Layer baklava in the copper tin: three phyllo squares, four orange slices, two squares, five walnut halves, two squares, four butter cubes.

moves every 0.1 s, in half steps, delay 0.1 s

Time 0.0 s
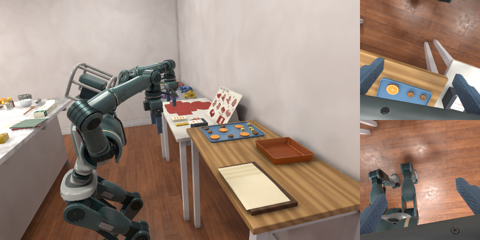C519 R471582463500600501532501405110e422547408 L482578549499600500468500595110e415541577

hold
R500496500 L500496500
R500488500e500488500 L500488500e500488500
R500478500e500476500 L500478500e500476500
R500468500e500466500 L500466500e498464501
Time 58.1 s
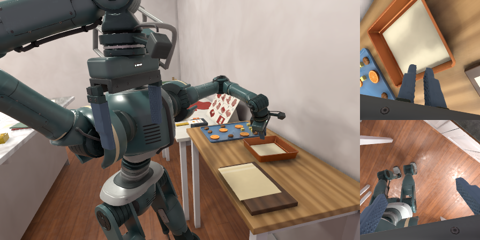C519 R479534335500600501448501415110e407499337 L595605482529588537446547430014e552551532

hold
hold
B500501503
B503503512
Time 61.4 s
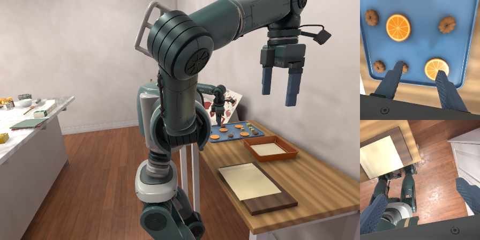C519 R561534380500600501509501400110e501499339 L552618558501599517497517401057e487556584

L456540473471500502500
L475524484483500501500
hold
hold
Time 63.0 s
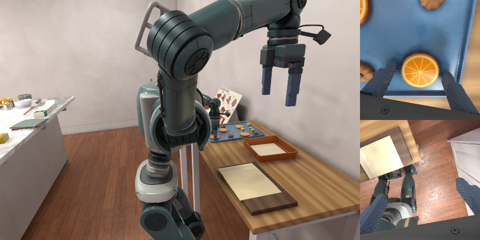C519 R561534380500600501509501400110e501499339 L547637552500600500497500400073e483558583

L500500500
hold
hold
L500504500
L500506500
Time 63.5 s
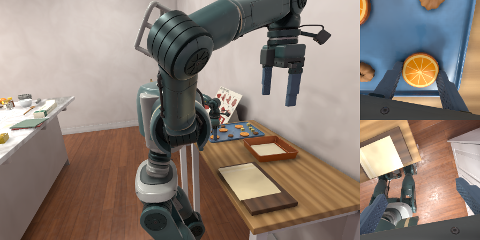C519 R561534380500600501509501400110e501499339 L547636552500600500497500400055e483558583

hold
hold
hold
L500470500
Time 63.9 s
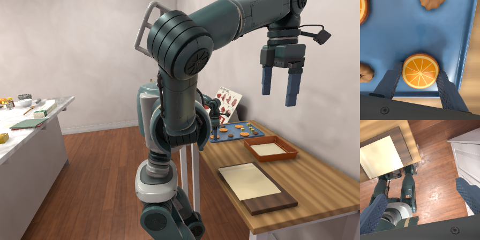C519 R561534380500600501509501400110e501499339 L547637552500600500497500400055e483558583

L502438499
L511422494
L523422487500502500500
L553442473498506501500
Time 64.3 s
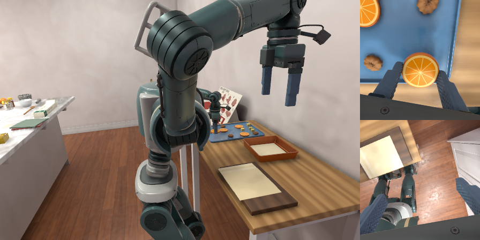C519 R560534380500600501509501400110e501499339 L548624551500600500497500400055e481558583

L580466460498508501500
L594486451501510502500e621468489
L597496449500510500500e624468479
L597498449502510499500e613468472
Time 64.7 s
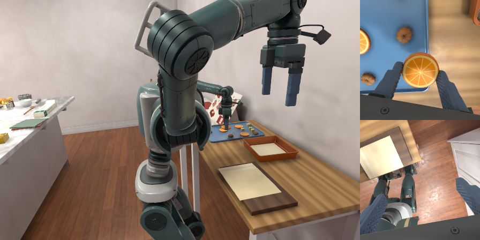C519 R561534380500600501509501400110e501498339 L565618542499600500490500400055e499553583

L597500449500510500500
L597498449499510498500
L597500449499510498500
L596500450500510497500
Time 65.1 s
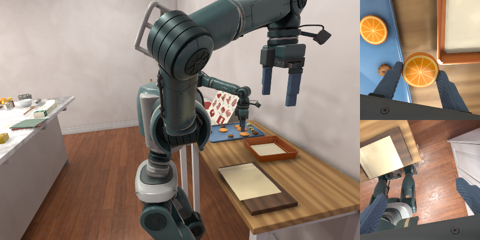C519 R561534380500600501509501400110e501499339 L586617531499600500483500401055e523548575

L597498449500510497500
L598498450502510499500
L596498450500510500500
L582500458500510500500
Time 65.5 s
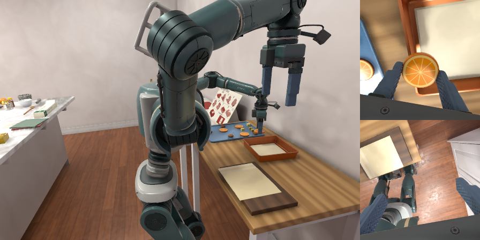C519 R561534380500600501509501400110e501499339 L607617520499600500476500403055e542548561

L564500468500508497500
L535500483500504497500
L512500496
hold
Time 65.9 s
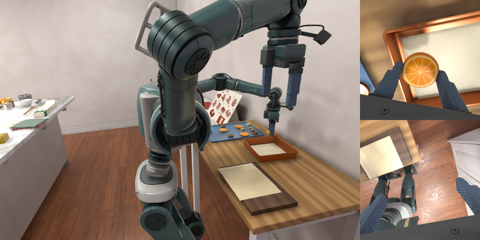C519 R561534380500600501509501400110e501499339 L618617514500600500471500404055e553550549

hold
L502526496e505504493
L505554491
L504570492
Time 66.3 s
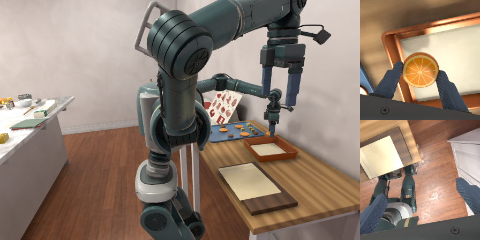C519 R561534380500600501509501400110e501499339 L619621513500600500471500404055e553550549

L500568497
L500558500
L500544500
L500524500
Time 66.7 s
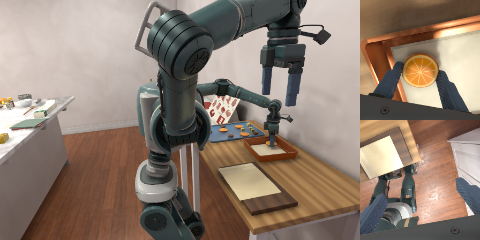C519 R561534380500600501509501400110e501499339 L619634513500600500471500404055e555557546

L500508500
hold
hold
L500500500500500500509
hold
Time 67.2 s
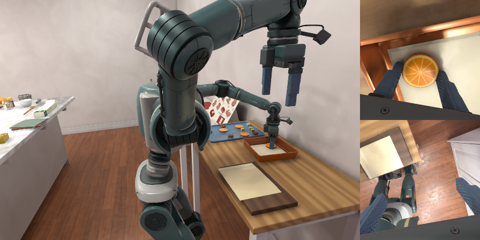C519 R561534380500600501509501400110e501499339 L619636513500600500471500404055e555559546

hold
hold
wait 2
L500472500
L500440503500500500510
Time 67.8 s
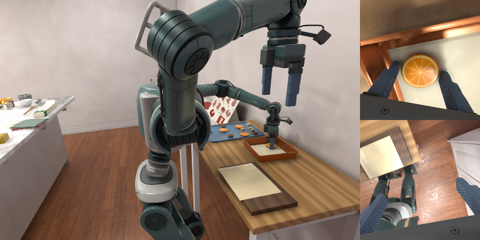C519 R561534380500600501509501400110e501499339 L619636513500600500471500404064e555559546

L496416508500502500500
L488414520500506500500
L473442549500516500500
L460480578501524502500
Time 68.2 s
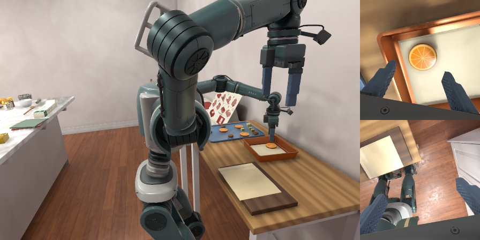C519 R561534380500600501509501400110e501499339 L618621515500600500469500405074e553551550

L452504594500526503500
L450512595498528501500
L449514594500528500500
L449516594501528502500e436502551
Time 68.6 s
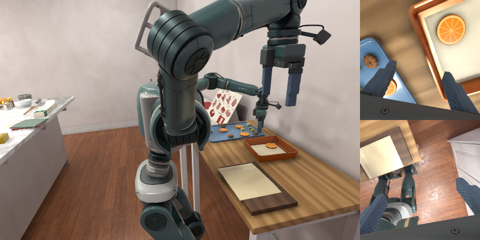C519 R561534380500600501509501400110e501499339 L608619533500600499452500412074e541551563

L451520590501526502500e439500543
L458526582500522500500
L467536562500514500500
L477540541501508502500
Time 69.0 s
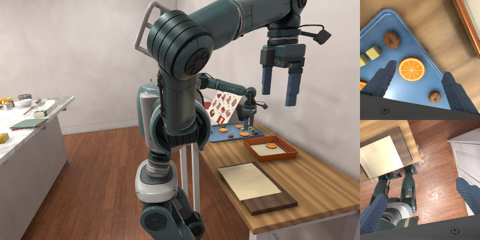C519 R561534380500600501509501400110e501499339 L598623552500600500436500423074e528552573

L490526520
L498510507
hold
hold
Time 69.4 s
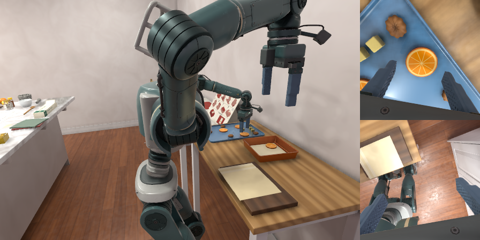C519 R561534380500600501509501400110e501499339 L595629558500600500434500425074e525554575

L500516497
L501532494
L499538496
L499534498
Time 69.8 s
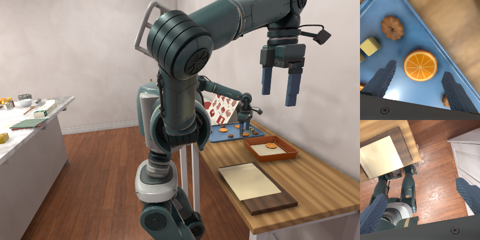C519 R561534380500600501509501400110e501499339 L595633557500600500434500425074e526555574

L500520500
L500508500
L500500500
L500500500500500500481
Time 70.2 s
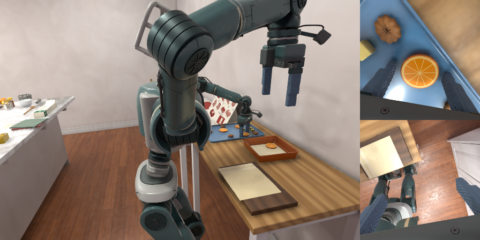C519 R561534380500600501509501400110e501499339 L595637557500600500434500425073e527557574

hold
L500500500
hold
hold
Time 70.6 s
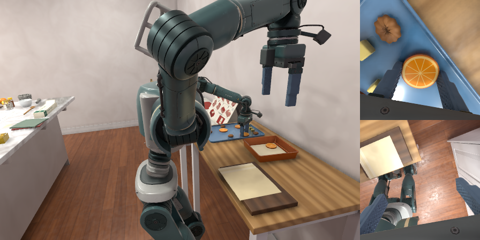C519 R561534380500600501509501400110e501499339 L595637557500600500434500425055e527557574

L500502500
L500506500
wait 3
L500474500
L502440499
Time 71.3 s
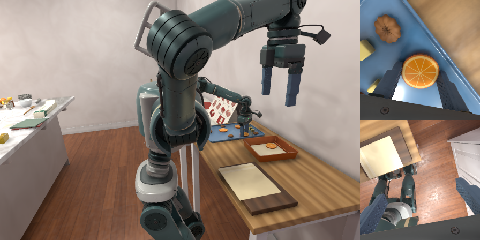C519 R561534380500600501509501400110e501499339 L595637557500600500434500425055e527557574

L504416492
L508416478
L522436450
L535462419e548480470
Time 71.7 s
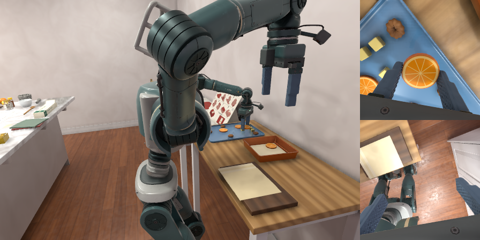C519 R561534380500600501509501400110e501499339 L596622555500600500434500425055e525552574

L542484401e563482458
L543494397
L542500395499500498500
L542500395
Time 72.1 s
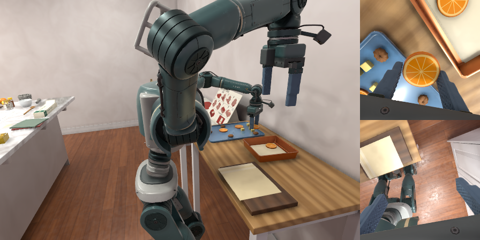C519 R561534380500600501509501400110e501498339 L604617536499600501434500425055e537549566

L544498394
L542498395
L542498395
L542498398e553496415
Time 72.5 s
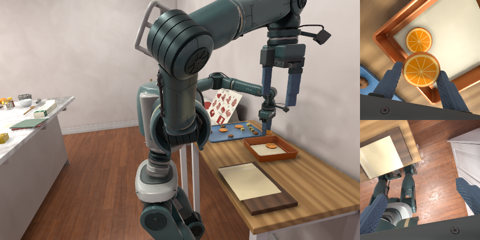C519 R561534380500600501509501400110e501498339 L613616513500600500434500425055e550549553

L537498412e544496420
L530498431e530504438
L516498462
L506500488
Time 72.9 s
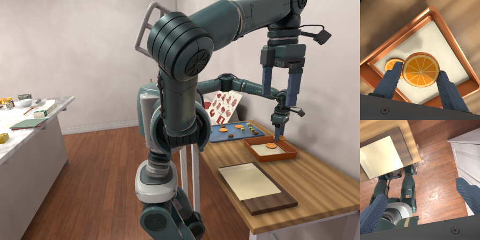C519 R561534380500600501509501400110e501499339 L621616494500600500434500425055e560550536

hold
hold
L500528500
L500558500
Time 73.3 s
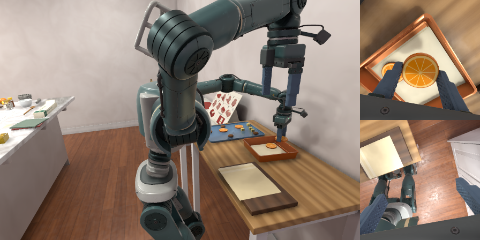C519 R561534380500600501509501400110e501499339 L622616492500600500434500425055e561550535

L498574501
L500572500
L500560500
L500546500
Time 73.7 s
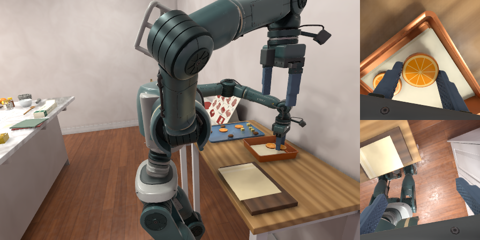C519 R561534380500600501509501400110e501499339 L622630492500600500434500425055e561557533

L500524500
L498508501
hold
hold
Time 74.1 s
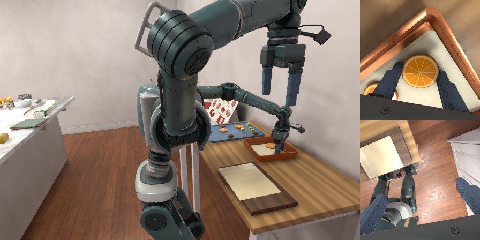C519 R561534380500600501509501400110e501499339 L622636492500600500434500425055e561560532

L500500500500500500509
hold
hold
hold
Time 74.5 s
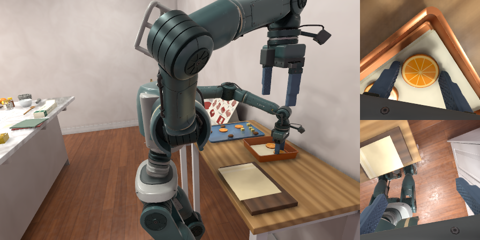C519 R561534380500600501509501400110e501499339 L622636492500600500434500425064e561560533

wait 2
L502470499
L500438500500500500510
L495414509
L483412524
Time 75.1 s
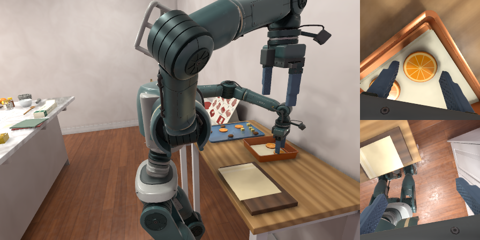C519 R561534380500600501509501400110e501499339 L622630492500600500434500425070e561557534

L467440552
L450476578
L439500594
L436506594e437492585
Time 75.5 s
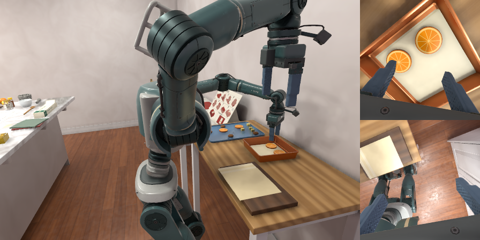C519 R561534380500600501509501400110e501499339 L615617503501600500434500425074e555550546

L438508592e434496578
L439506591e429498571
L439508594e427504565
L439508594e420504560
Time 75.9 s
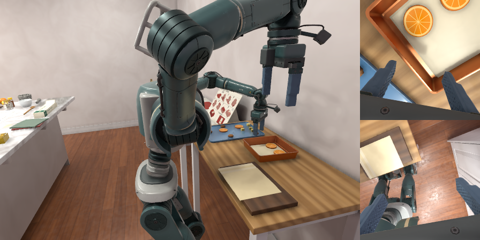C519 R561534380500600501509501400110e501499339 L602618523501600500434501425074e540549564

L438506592
L438508592
L439506594
L439508594
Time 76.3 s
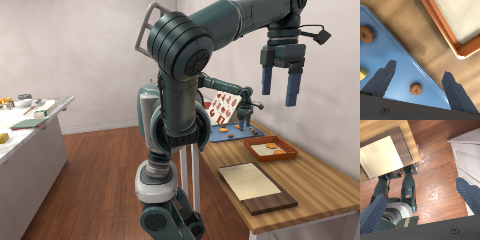C519 R561534380500600501509501400110e501499339 L588620543501600500433500425074e522550576

L438506592
L438508592
L441512590
L446520583
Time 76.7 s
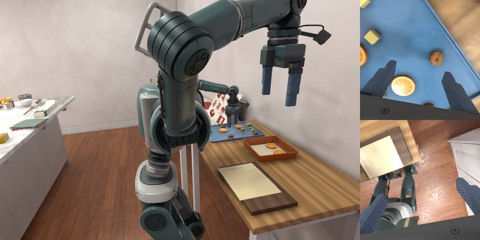C519 R561534380500600501509501400110e501499339 L575621563501600500433500425074e503554582

L458532563501500502500
L472538542
L488526520
L495510507
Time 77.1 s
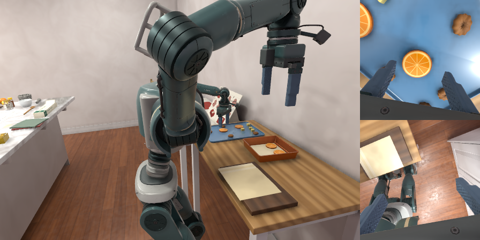C519 R561534380500600501509501400110e501499339 L566627577500600500433500425074e493556583

hold
hold
L501516502
L500532503
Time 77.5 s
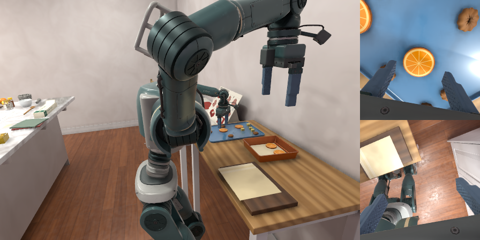C519 R561534380500600501509501400110e501499339 L565629578500600500434500425074e492557583

L500540503
L501534502
L500520500
hold
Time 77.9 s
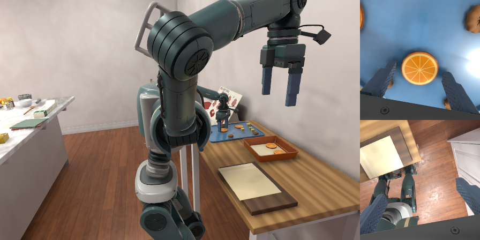C519 R561534380500600501509501400110e501499339 L565636578500600500434500425074e494557583

hold
L500500500500500500480
hold
hold
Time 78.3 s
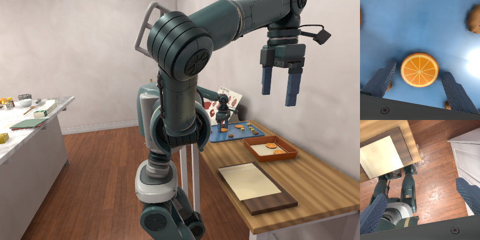C519 R561534380500600501509501400110e501499339 L565637578500600500434500425072e494557583

hold
hold
L500502500
L500506500
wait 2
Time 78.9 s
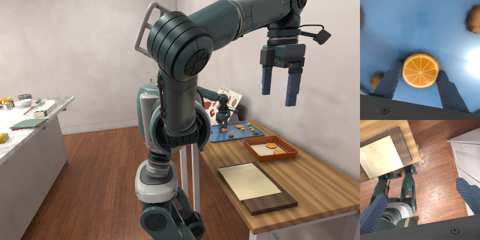C519 R561534380500600501509501400110e501499339 L565637578500600500434500425055e494557583

hold
L500474500
L502444499
L503422495
L508420484
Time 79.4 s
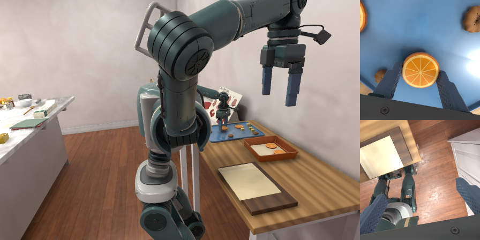C519 R561534380500600501509501400110e501499339 L566631578500600500434500425055e493557583

L521436458e517486499
L535458432e542482495
L544478414e558482493
L545494406e571484487
